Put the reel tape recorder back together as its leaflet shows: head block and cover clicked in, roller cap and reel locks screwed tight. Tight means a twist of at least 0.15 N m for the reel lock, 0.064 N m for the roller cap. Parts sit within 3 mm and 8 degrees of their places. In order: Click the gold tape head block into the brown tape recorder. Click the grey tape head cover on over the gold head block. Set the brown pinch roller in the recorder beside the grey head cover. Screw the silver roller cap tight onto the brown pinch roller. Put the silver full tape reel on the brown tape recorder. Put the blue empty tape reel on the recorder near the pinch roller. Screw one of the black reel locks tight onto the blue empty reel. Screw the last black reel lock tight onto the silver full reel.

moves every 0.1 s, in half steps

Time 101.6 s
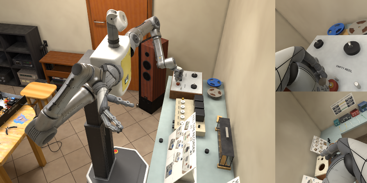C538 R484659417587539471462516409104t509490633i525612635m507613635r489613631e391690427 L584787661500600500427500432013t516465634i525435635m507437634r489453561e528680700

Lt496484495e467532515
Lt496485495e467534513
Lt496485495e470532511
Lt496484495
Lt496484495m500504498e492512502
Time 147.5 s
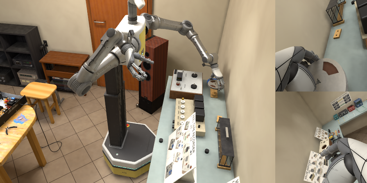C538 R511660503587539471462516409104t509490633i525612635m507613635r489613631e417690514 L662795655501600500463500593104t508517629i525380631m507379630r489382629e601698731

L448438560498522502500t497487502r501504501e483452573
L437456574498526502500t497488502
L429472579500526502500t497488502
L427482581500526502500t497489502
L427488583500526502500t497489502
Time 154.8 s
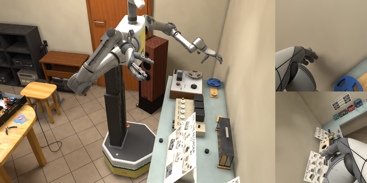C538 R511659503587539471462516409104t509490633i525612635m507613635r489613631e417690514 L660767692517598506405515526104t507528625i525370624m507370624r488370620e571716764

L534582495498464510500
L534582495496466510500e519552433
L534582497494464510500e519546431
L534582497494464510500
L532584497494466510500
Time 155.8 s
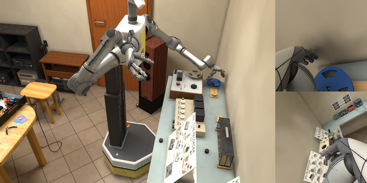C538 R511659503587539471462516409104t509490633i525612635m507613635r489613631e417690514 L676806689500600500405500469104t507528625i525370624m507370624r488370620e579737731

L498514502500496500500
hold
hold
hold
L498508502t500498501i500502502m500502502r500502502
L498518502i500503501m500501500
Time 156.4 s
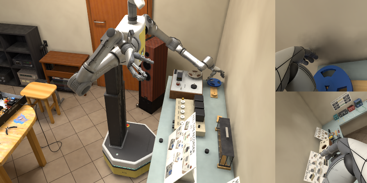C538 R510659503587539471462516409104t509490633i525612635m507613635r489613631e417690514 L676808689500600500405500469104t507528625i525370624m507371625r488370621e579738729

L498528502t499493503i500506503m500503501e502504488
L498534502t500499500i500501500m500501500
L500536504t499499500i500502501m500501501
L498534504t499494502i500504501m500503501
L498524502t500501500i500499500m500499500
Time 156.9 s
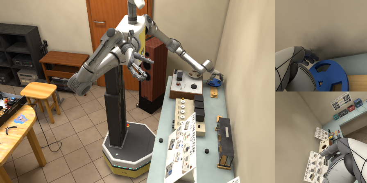C538 R511659503587539471462516409104t509490633i525612635m507613635r489613631e417690514 L676817690500600500405500469104t507523627i524376626m507373626r488372622e578740725

L498516500t500502499i500497499m500499500
L498506502500500500500
hold
hold
Lt500499500i500501501m500502501r500503502
Lt501496501i500504504m500505504r500506504
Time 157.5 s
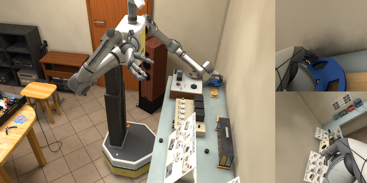C538 R510659503587539471462516409104t509490633i525612635m507613635r489613631e417690514 L676819689500600500405500469104t507525626i525373626m507373626r488372623e578741724

Lt501496501i500505504r500506504
Lt501495501i500507504m500505503r500506504
Lt500496501i500508504m500506503r500506503
Lt500496502i500502501m500505503r500506503
Lt500500501i500502501m499500500r500505502
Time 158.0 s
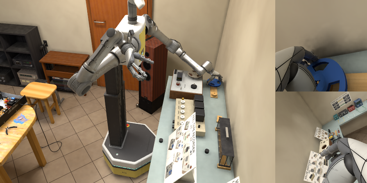C538 R510659503587539471462516409104t509490633i525612635m507613635r489613631e417690514 L676819689500600500405500469104t508520627i525380631m507380632r488382629e578741724

L498500502t500493502i500505501m500500499
Lt500486504i500508503m500502500r500501500
Lt500483504i500510503m500505501r500502501
Lt499485503i499510503
Lt499485503i499512504m500507501r501504501
Lt499486503r501505501
Lt499487503i498512504
Lt499486503
Lt499486503
L498494502t499486503r501504501
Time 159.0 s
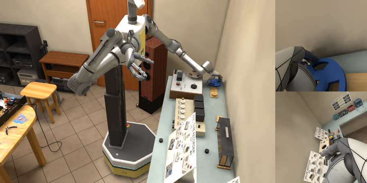C538 R510659503587539471462516409104t509490633i525612635m507613635r489613631e417690514 L676819689500600500405500469104t508516629i525380631m507379631r488383629e578741724

L498484502t499486503
L500464502500502500500t499486503
L500442502500506500500t499486503
L496420500498508500500t498486503e508472544
L490406496498510500500t498487503m501507502e510466550
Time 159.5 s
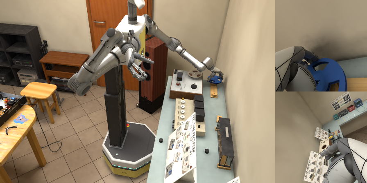C538 R511659503587539471462516409104t509490633i525612635m507613635r489613631e417690514 L676810689500600500404500471104t508516629i525380631m507379631r489383629e579738731

L476406487500514502500t498487503e506466550
L461414478500518502500t498486503
L443432466500520502500t498486503m500506501
L428448455500520500500t498486503
L414466447500522500500t498486503
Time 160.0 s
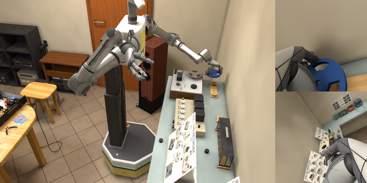C538 R511659503587539471462516409104t509490633i525612635m507613635r489613631e417690514 L664788682501600500401501487104t508517629i525381631m507380631r489383629e577733743

L408482442500522502500t498486503
L408490442500522502500t498487503e484508511
L406492440500522502500t498487503e486508507
L404494440500524502500t498487503
L404496440500524502500t498487503
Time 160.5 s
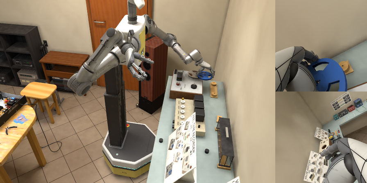C538 R510659503587539471462516409104t509490633i525612635m507613635r489613631e417690514 L643785668501600501400501505104t508517629i525381631m507380631r489383629e571736746

L406498442500522502500t498487503
L410502444498522502500t498487503
L426510453498518502500t498487503e490518490
L445516466500514502500t498487503
L465518479500510502500t498487503
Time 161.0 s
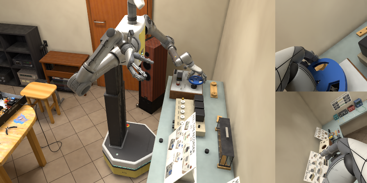C538 R510660503587539471462516409104t509490633i525612635m507613635r489613631e417690514 L620786652501600501403500525104t508517629i525381631m507380631r489383629e568741743

L482516491500508500500t498487503
L492512500t498487503
L496504502t498487503r500504501
Lt498487503
Lt498487503i498512504
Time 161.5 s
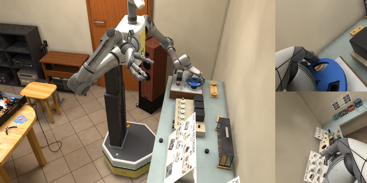C538 R510659503587539471462516409104t509490633i525612635m507613635r489613631e417690514 L618789651500600501404500528104t508517629i525381631m507380631r488383629e567742743

L500498502t498487503r501504501
L500502502500498502500t498487503
L500504500500496502500t498487502
L500510500t498487502
L498512500t498488502
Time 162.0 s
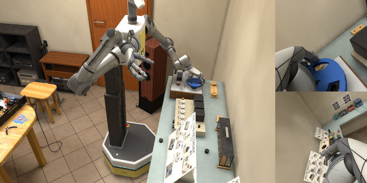C538 R510659503587539471462516409104t509490633i525612635m507613635r489613631e417690514 L618791651499600501404499526104t508516629i525380631m507380631r488383629e567743742

L498512500t498488502
L498510502t498488502r501505502
L498506502t498489502
Lt498489502
Lt498489502r501507502
Lt498489502
Lt498489502
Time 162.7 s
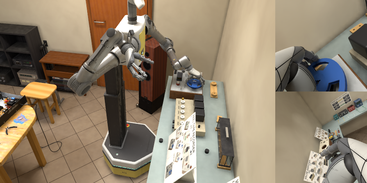C538 R510659503587539471462516409104t509490633i525612635m507613635r489613631e417690514 L618793650499600501404499526104t508517629i525380631m507380631r489383630e566744742

L500502502t498489502i497512504
L500508502t498489502
L498514502t498489502
L498518502t497489502i498513504
L498518502t497489502
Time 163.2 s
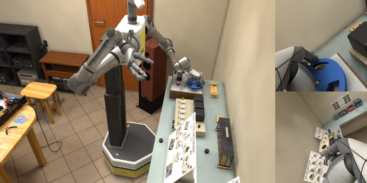C538 R510659503587539471462516409104t509490633i525612635m507613635r489613631e417690514 L618795650499600501404499526104t508517629i524380631m507380631r488383630e565745741

L500512502t497489502
Lt497489502
L498500502t497489502m501506501
L498500502t497489502
Lt497489502
Lt498492502i499509503m500505501r501505501
L498500502500498500500t499497500i500503501m500502500r500502500
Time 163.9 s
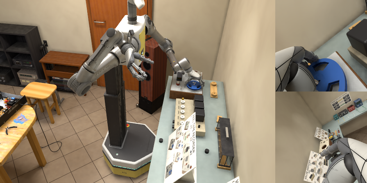C538 R510659503587539471462516409104t509490633i525612635m507613635r489613631e417690514 L618797650500600501404499526104t508517629i524380631m507380631r488383630e564746741

Lt500500499i500499500m500499500r500499500
Lt500500499m500499499r500499500
Lt500501499i499500499m500499499r500499500
Lt500501500i499500499m500499499r500499499
L500496502t500503499i500498498m500497498r500497498
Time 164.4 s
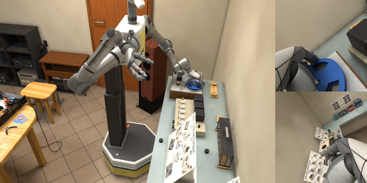C538 R510659503587539471462516409104t509490633i525612635m507613635r489613631e417690514 L618797650500600501403499525104t508519627i524379630m507378630r488382629e564746741

L500484502t499508498i500492494m500494496r500492494
L500470502t499507498i500494495r501492494e512486506
L498450504t500503499i500497497r501493495e520480507
L498436504r500497498e522478507
L500440502i501500501
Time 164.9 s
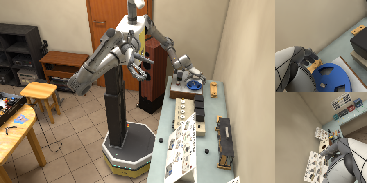C538 R510660503587539471462516409104t509490633i525612635m507613635r489613631e417690514 L618790650500600501403500525104t507526626i524372625m507372626r489372622e567742742

L500458502
L498478502
Li500501500
hold
hold
Li500500501
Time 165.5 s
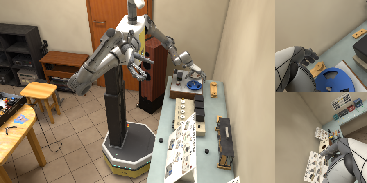C538 R510659503587539471462516409104t509490633i525612635m507613635r489613631e417690514 L618782650500600501403499525104t507525626i525373625m507372626r488372622e569741742

Lt500497502i500504504m500503502r500509503
Lt501492505i500510507m500507505r499546502
Lt502487506i500515508m500512507r499577476
Lt501488505m500512507r500568451
Li501505503r500534452
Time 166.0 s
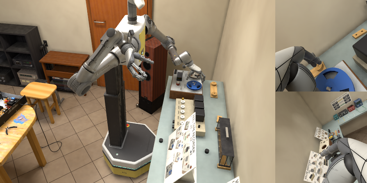C538 R510659503587539471462516409104t509490633i525612635m507613635r489613631e417690514 L618782650500600501403499525104t509512632i525387634m507385634r487454588e569741742

Lr501508477
Lr502501493
Lr501500496
L500492502t501496501i500502500m500504500
L500482502t501493501i500505500m500507500
